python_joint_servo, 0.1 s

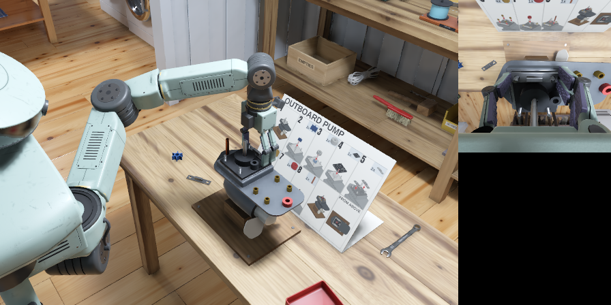R joints -53 109 81 87 71 100 -37, 758 63 243, 0 0 -100, 0 -100 0, 84. Torso joints 616. Base. Camera 112 -639 1008, 48 61 -63, 79 -61 0
arm.servo_j([-0.929, 1.899, 1.406, 1.523, 1.244, 1.740, -0.650])
arm.gripper.move(0.084)
torso.move(0.616)
base.move(0.000, 0.000, 0.000)

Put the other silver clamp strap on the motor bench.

arm.servo_j([-0.924, 1.918, 1.393, 1.504, 1.230, 1.759, -0.643])
arm.gripper.move(0.076)
